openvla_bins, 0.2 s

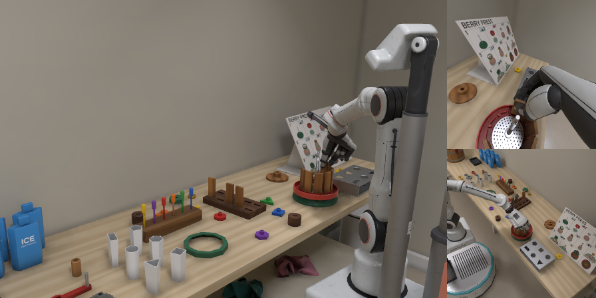R 422 57 1877, -26 81 52, 68 -22 70, 3, tips 21 53 177, 33 77 179, 9 78 178, -14 61 80, -31 60 72. Base. Camera 734, 2 -96 -29

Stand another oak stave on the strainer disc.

128 132 130 128 128 128 0 128 128 128 128 128 128 128 128 128 128 128 128 128 128 128 128 128 128
